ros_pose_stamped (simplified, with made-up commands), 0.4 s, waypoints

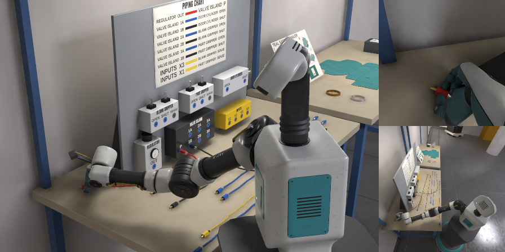R 568 -634 -5, 36 0 -93, 1 -100 0, 1, tips 18 35 105, 19 57 107, 7 43 68, -10 40 60, -21 41 54. Base. Camera 343 1027 963, -8 -91 -40, -100 9 -1
pose: {position: {x: 0.5680, y: -0.6337, z: -0.0050}, orientation: {x: 0.983, y: 0.005, z: 0.183, w: 0.001}}
gripper: {position: 0.0007}
thumb: {thumb_x: 0.0184, thumb_y: 0.0347, thumb_z: 0.1052}
index: {index_x: 0.0187, index_y: 0.0573, index_z: 0.1066}
middle: {middle_x: 0.0068, middle_y: 0.0435, middle_z: 0.0680}
ring: {ring_x: -0.0097, ring_y: 0.0402, ring_z: 0.0604}
little: {little_x: -0.0208, little_y: 0.0405, little_z: 0.0544}
base: {forward: 0.0000, left: 0.0000, turn_left: 0.000}

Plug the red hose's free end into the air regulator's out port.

pose: {position: {x: 0.5678, y: -0.6338, z: 0.0050}, orientation: {x: 0.983, y: 0.005, z: 0.181, w: 0.001}}
gripper: {position: 0.0000}
thumb: {thumb_x: 0.0214, thumb_y: 0.0577, thumb_z: 0.0901}
index: {index_x: 0.0239, index_y: 0.0366, index_z: 0.0919}
middle: {middle_x: 0.0068, middle_y: 0.0435, middle_z: 0.0635}
ring: {ring_x: -0.0096, ring_y: 0.0411, ring_z: 0.0571}
little: {little_x: -0.0210, little_y: 0.0409, little_z: 0.0520}
